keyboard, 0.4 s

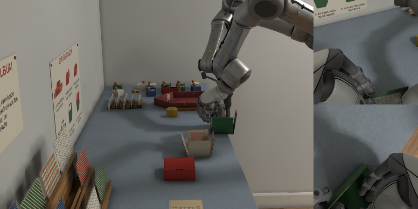R 243 558 1762, 0 71 -71, 0 71 71, 20, tips 16 32 134, 25 69 135, 7 67 135, -11 70 131. L 192 518 1740, 9 90 42, 99 -10 0, 5, tips 17 -39 135, 25 -61 136, 7 -59 136, -11 -61 131. Base. Camera 591, -1 26 97, 100 3 0

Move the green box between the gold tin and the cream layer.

R> r19 w5 z3 L> a11 f2 w1 l7 x5 thumb 0 -6 -2 index 0 4 -1 middle 0 2 -1 ring 0 7 0
